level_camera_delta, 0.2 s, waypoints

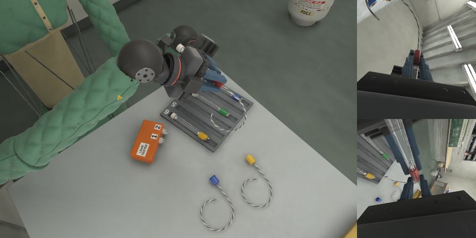R 74 521 404, 79 59 18, 51 -79 33, 18. L 64 531 438, 33 -28 -90, 59 -68 43, 17. Camera 746, -3 86 51, 100 4 0

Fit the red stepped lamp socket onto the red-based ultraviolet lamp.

R499500501500500500522 L499500501500500500483
